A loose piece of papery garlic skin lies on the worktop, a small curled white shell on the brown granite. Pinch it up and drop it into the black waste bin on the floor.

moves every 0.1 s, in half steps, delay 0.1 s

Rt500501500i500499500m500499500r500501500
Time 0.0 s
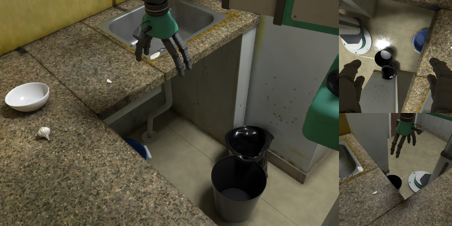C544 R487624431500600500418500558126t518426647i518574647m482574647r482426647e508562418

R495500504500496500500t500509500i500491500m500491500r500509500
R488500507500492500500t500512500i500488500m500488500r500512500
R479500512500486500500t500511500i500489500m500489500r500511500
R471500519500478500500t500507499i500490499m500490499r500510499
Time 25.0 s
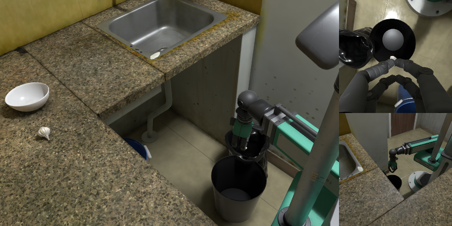C544 R555750456497600500454498411000t518492647i518506647m482506647r482494647e570689434

R500516500e500516500
R500526500e500526500
R500536500e500536500
R500544500e498540501
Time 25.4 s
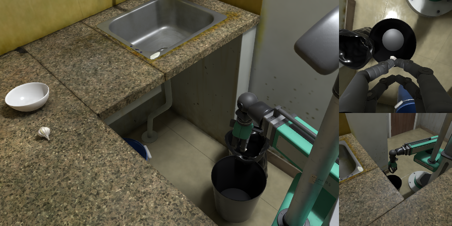C544 R555753456497600500454498411000t518492647i518506647m482506647r482494647e570692434

R500554500e498544501
R500556500e498544501
R500556500e498544501
R500558500e498542501
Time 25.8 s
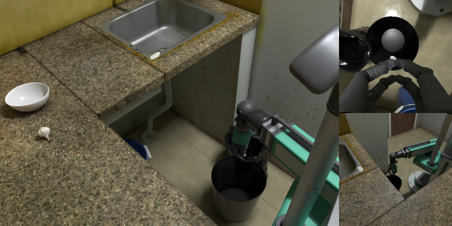C544 R555763456497600500454498411000t518492647i518506647m482506647r482494647e570702434

R500556500e500544500
R500556500e500544500
R500558500e500542500
R500558500e500542500
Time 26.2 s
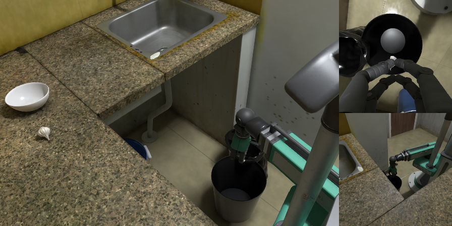C544 R555773456497600500454498411000t518492647i518506647m482506647r482494647e570712434

R500556500e500542500
R500556500e500544500
R500556500e500542500
R500558500e500544500
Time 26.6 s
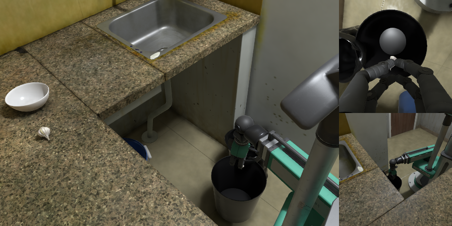C544 R555783456497600500454498411000t518492647i518506647m482506647r482494647e570722434

R500556500e500544500
R500554500e500542500
R500556500e500544500
R500556500e500542500
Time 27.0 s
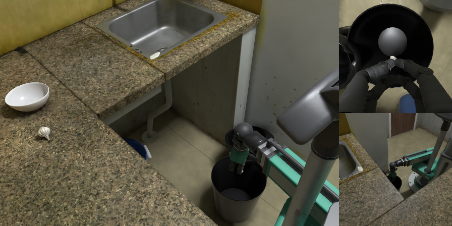C544 R555794456497600500454498411000t518492647i518506647m482506647r482494647e570734434

R500552500e500544500
R500546500e500544500
R500532500e501532502
R500516500e500516500
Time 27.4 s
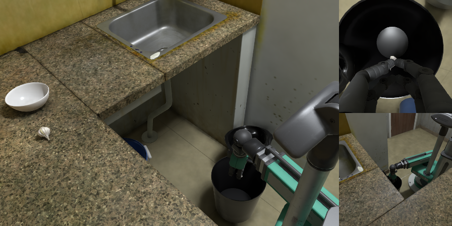C544 R555803456497600500454498411000t518492647i518506647m482506647r482494647e570742434

hold
hold
hold
hold
Rt500503498i500494497m500493496r500507496
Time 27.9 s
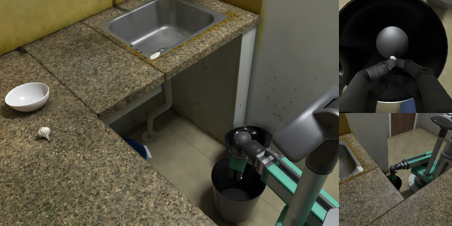C544 R555805456497600500454498411000t518492647i518506647m482506647r482494647e570744434

Rt500494500i500505499m500504499r500496499
Rt500482500i500519500m500519500r500481500
Rt500479501i500525501m500524500r500476500
hold
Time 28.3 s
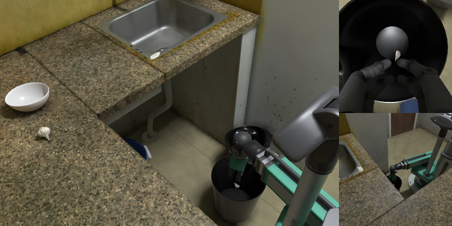C544 R555805456497600500454498411019t518480647i518516646m482515647r482484647e570744434

Rt500493500i500510500
hold
hold
hold
hold
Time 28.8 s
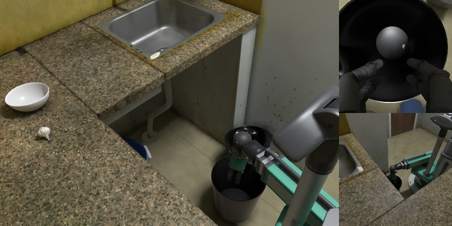C544 R555805456497600500454498411044t518470647i518530647m482530647r482470647e570744434

R500496500
R500486500e500486500
R500470500e500470500
R500456500e500460500
R500446500e501456502
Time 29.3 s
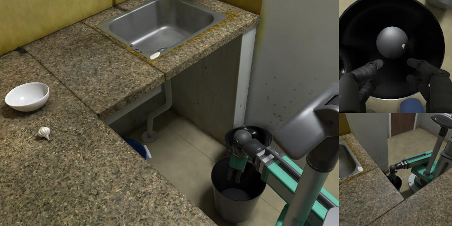C544 R555802456497600500454498411044t518470647i518530647m482530647r482469647e570740434

R500442500e501456502
R500444500e500456500
R498444501e500456500
R498444501e500456500
